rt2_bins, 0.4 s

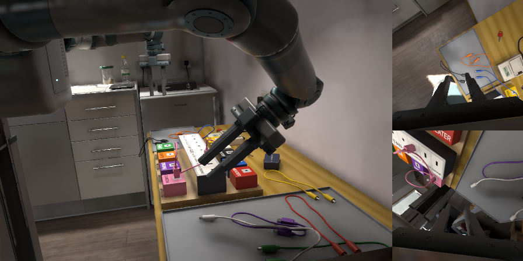R 460 -238 138, -74 16 -66, 19 -88 -43, 39. L 397 491 212, -1 0 -100, 94 -35 -1, 46. Base. Camera 334 -862 400, 16 95 -26, 98 -18 -6

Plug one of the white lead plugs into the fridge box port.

0 128 128 83 69 136 71 168 128 128 128 128 128 128 164 128 128 128
